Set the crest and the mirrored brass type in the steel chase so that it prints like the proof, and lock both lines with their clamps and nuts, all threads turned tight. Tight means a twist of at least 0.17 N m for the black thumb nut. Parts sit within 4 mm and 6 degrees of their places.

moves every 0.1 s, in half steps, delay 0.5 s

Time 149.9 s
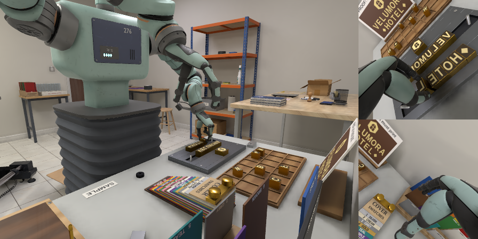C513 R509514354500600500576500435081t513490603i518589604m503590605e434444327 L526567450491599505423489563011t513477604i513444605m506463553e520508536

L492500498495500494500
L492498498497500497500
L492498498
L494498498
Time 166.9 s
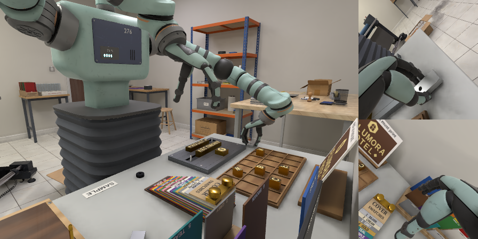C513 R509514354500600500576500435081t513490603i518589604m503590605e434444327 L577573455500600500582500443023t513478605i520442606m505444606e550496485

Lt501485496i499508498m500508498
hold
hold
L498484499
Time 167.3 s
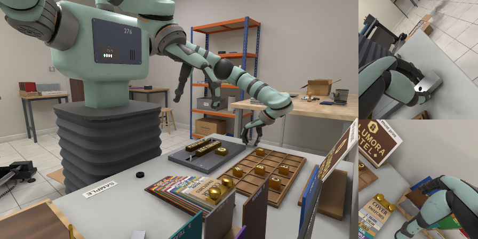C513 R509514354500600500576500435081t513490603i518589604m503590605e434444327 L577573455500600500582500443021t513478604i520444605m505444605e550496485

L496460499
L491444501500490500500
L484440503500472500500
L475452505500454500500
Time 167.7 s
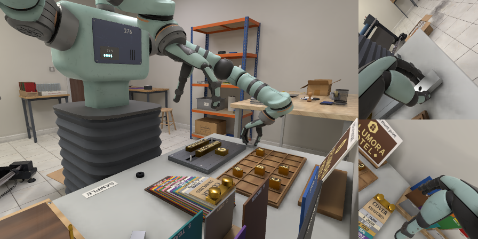C513 R509514354500600500576500435081t513490603i518589604m503590605e434444327 L577573455500600500582500443020t513477604i520444605m506444605e550496485

L469470505499440502500
L465484506499430502500
L465490506500426500500
L463494505500426500500
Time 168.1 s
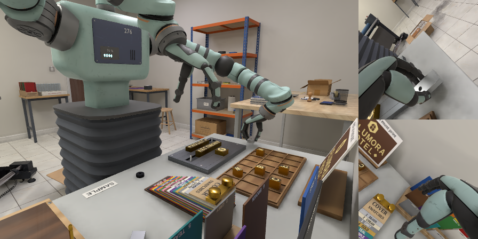C513 R509514354500600500576500435081t513490603i518589604m503590605e434443327 L576564454501600500585500448020t513477604i520444605m506444605e552489491

L463496505497428501500
L465496506497428501500e480478565
L465496506498428499500
L463498505500426500500
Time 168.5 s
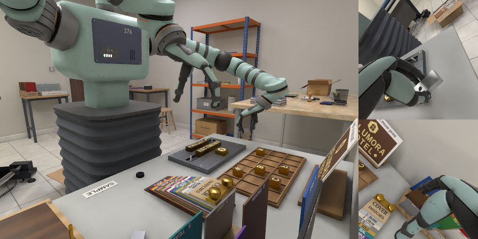C513 R509514354500600500576500435081t513490603i518589604m503590605e434444327 L569559456501600501600499492020t513477604i520444605m506444605e551485504

L463498505499426502500
L465498506497428501500
L465500506498428499500
L465500506498428499500
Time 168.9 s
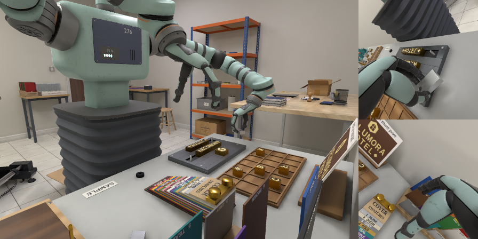C513 R509514354500600500576500435081t513490603i518589604m503590605e434444327 L563559456501600500592499539020t513477604i520444605m506444605e548482515

L465500506501428498500
L467500504501436498500
L472496502497452501500
L475496500497462501500
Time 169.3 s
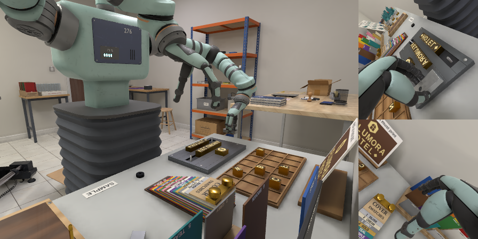C513 R509514354500600500576500435081t513490603i518589604m503590605e434444327 L554559458500600501552499585020t513477604i520444605m506444605e540474531

L479498502498464499500
L476500503500456500500
L470500503500442500500
L467498504499432497500
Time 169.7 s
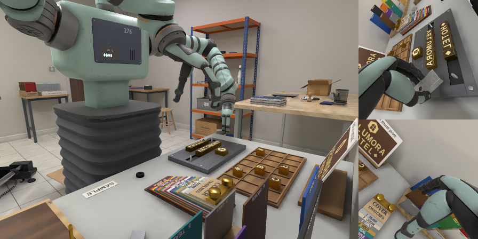C513 R508514354500600500576500435081t513490603i518589604m503590605e434444327 L549560459501600502508498600020t513477604i520444605m506444605e538467534

L469496505499430497500
L474496504501440498500
L479498502501452498500
L485498502501468498500
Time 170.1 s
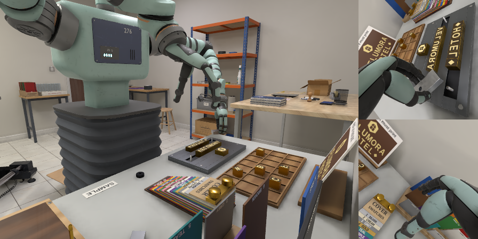C513 R509514354500600500576500435081t513490603i518589604m503590605e434444327 L542560459499600501473499596020t513477604i520444605m506444605e530475542

hold
L496498499500498500500t502485495i499507498m499508496
L496498499
hold
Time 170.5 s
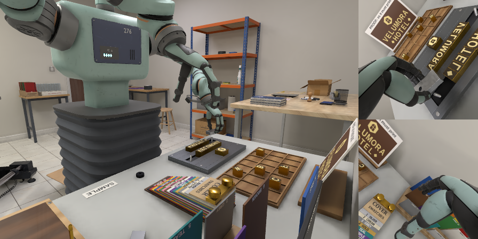C513 R508514354500600500576500435081t513490603i518589604m503590605e434444327 L537560461500600500431500573020t513477604i520444605m506444605e518491547

hold
hold
hold
hold
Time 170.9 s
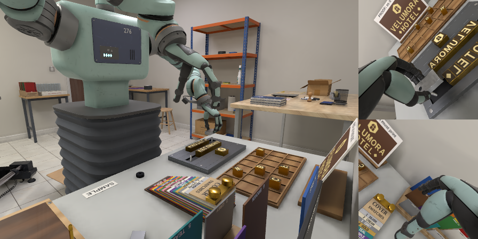C513 R509514354500600500576500435081t513490603i518589604m503590605e434444327 L535560461500600500424500565020t513477604i520444605m506444605e516494547

hold
L497500501
L499504502
L499510502
L497514501
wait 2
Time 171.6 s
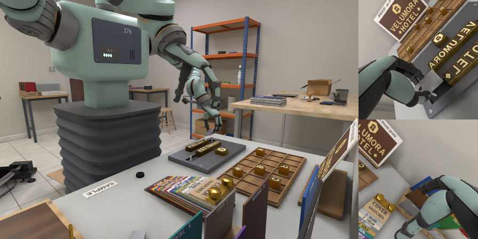C513 R509514354500600500576500435081t513490603i518589604m503590605e434444327 L535560461500600500424500565020t513477604i520444605m505445604e515494548

hold
L498502499
L498504499
L498504499
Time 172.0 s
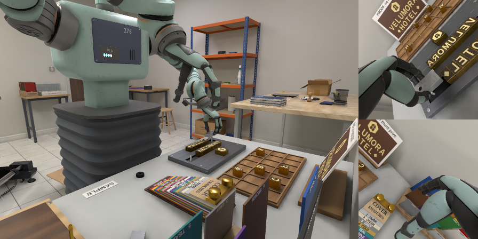C513 R509514354500600500576500435081t513490603i518589604m503590605e434444327 L535563461500600500424500565020t513477604i520444605m505445604e514496547

L498504499
L498502499
L497502501
L497506501501502503500
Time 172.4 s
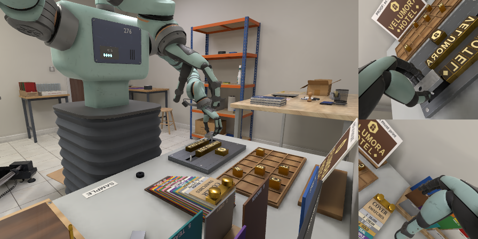C513 R509514354500600500576500435081t513490603i518589604m503590605e434444327 L535563461500600500424500565020t513477604i520444605m505445604e514496547

L498510499505502506500
L497510497505502506500
L497506497503504503500
L498504499503502503500
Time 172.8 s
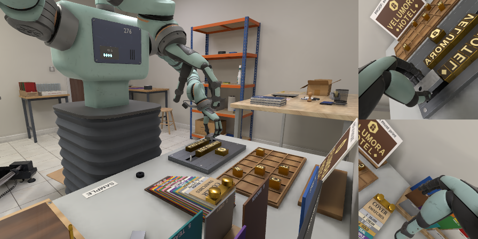C513 R509514354500600500576500435081t513490603i518589604m503590605e434444327 L536565461500600500424500565020t513477604i520444605m505445604e514498547

L497504501t500484496m500507498
L498500499500494500500
L501498498499492497500
L498498499497496497500
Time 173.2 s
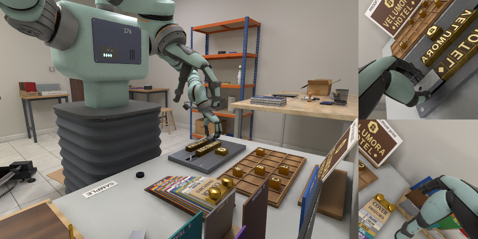C513 R509514354500600500576500435081t513490603i518589604m503590605e434444327 L535568461497600503426496567020t513477604i520444605m505445604e516498545

L497500501495500494500
L497502501495502494500
L497502501497502495500
L496500501
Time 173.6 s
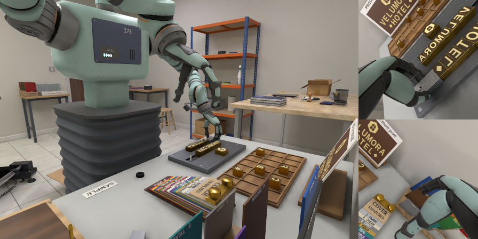C513 R509514354500600500576500435081t513490603i518589604m503590605e434444327 L535569461496600503424495565020t512477604i520444605m505444605e515500545

hold
hold
Lt503485495
R497498503503502499500
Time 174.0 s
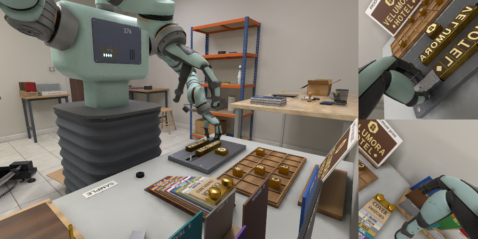C513 R508514354500600500576500435081t513490603i518589604m503590605e434444327 L535569461499600501424499565020t512478604i520445605m505444605e513500546

R495502511511504499500
R490506520523508499500e493510496
R486510531534514500500e488510492
R484510543546518500500e485520487
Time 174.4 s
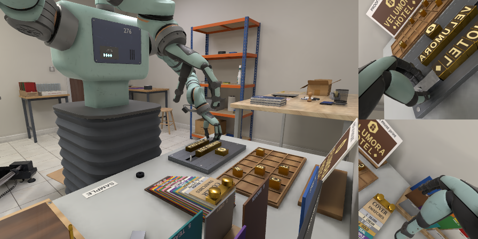C513 R509514354500600500576500435081t513490603i518589604m503590605e434444327 L535570461500600500424500565020t512477604i520444605m505444605e512501546

R483508555557524499500e476526484
R480500563567532500500e473526485
R483488568579540502500e467532484
R487474569589546503500e463536484
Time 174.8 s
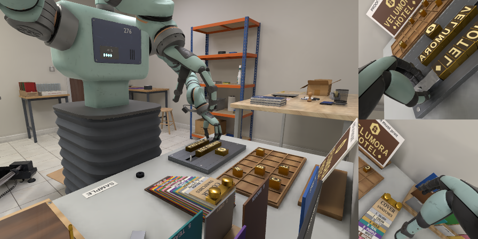C513 R507516358501599512573508432081t513490603i518589604m503590605e433445327 L535570461500600500424500565020t513477604i520444605m505444605e512501546

R490458566598554508500e453540481
R495436555605560512500e450538484
R503420537612566516500e447540488
R508408513619572521500e442538490
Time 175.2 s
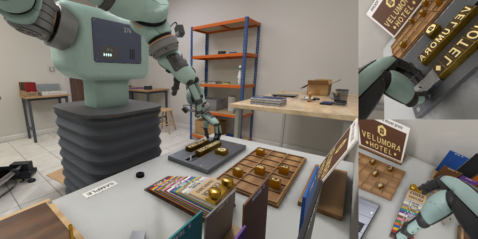C513 R504516372508583555557541429081t513490603i518589604m503590605e429450324 L535569461500600500424500565020t513477604i520444605m505444605e512501546

R512404483626576527500e437540493
R513406452631576531500e436540497
R512416422632576533500
R507436397635576536500
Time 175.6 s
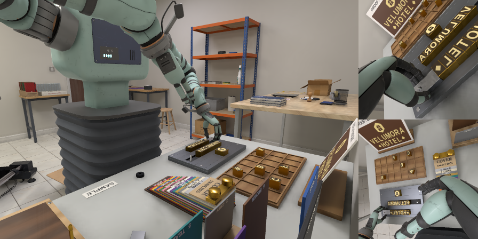C513 R505501387543518589523593470081t513490603i518589604m503590605e417459320 L535570461500600500424500565020t513477604i520444605m505445605e512501546

R495458381637576537500
R482484371636576534500
R467508370632574533500
R452530378627572529500e439508514
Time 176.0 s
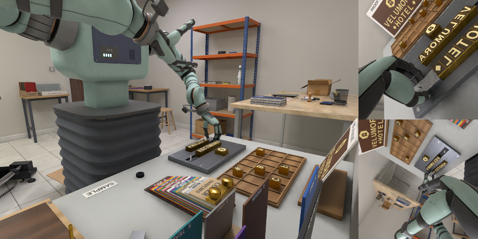C513 R509482379583469547507589546081t513490603i518589604m503590605e406465319 L535570461500600500424500565020t513477604i520444605m505445605e512501546

R439548393621574528500e443508516
R428560410613572527500e442500517
R419566431605570525500e452492519
R415568450595570524500e457488516
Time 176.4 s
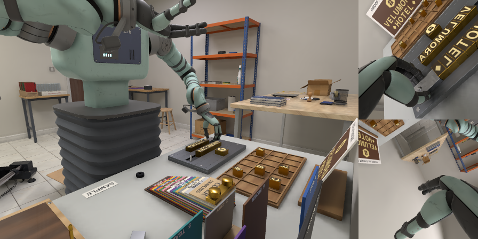C513 R508476349593491466535514592081t513490603i518589604m503590605e392469320 L535570461500600500424500565020t513477604i520444605m505445605e512501546

R413566469583566524500e462488515
R416558482573562523500e468486515
R420550494562558522500e475484513
R425542506552550521500e479482512
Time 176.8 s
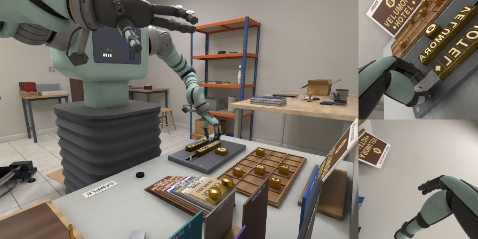C513 R493489326561555442579459545081t513490603i518589604m503590605e378469323 L535570461500600500424500565020t513477604i520444605m505445605e512501546

R432534510542544519500e480486510
R444526512534538519500e486490506
R454518513527530515500e490490505
R465512510520522510500e492492506 Le498502499
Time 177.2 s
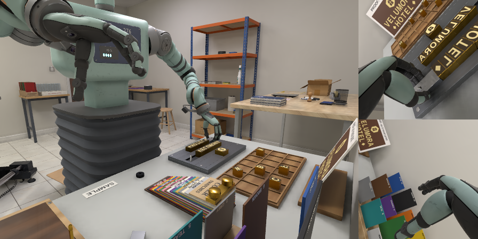C513 R471506321521593472591470470081t513490603i518589604m503590605e368465327 L535570461500600500424500565020t513477604i520444605m505445605e512501546

R477506507512514508500e495494503
R488500505
hold
hold
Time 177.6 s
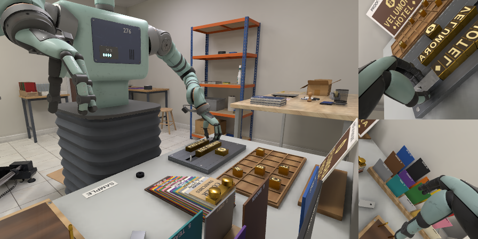C513 R458513324504600495580494440081t513490603i518589604m503590605e364463330 L535570461500600500424500565020t513477604i520444605m505445605e512501546

R500498500
hold
hold
R499496502
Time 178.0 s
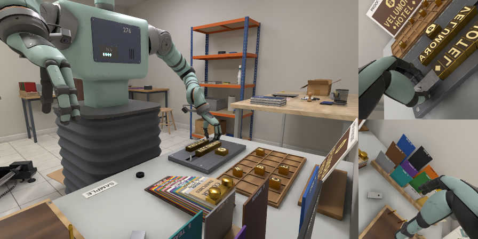C513 R455514325500600500576500435081t513490603i518589604m503590605e363461330 L535570461500600500424500565020t513477604i520444605m505444605e512501546

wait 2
Lt501488497i500505499m499507497
Lt501495499i500502500m500503499
Lt500501500i500499500m500499500
Lt500501500
L499500502t500502500i500498500m500498500
Lt500502500i500497500m500497500
Lt500505500i500494500m500494500
Lt500506500i500493500m500493500
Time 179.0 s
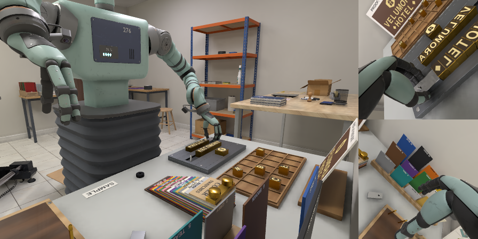C513 R455514325500600500576500435081t513490603i518589604m503590605e363461330 L535570461500600500424500565021t513478604i520444605m505444605e512501546

Lt500507500i500493500m500494500
Li500494500m500495500
L500496500t501504501
L501474498t501501501i500498501m500499501
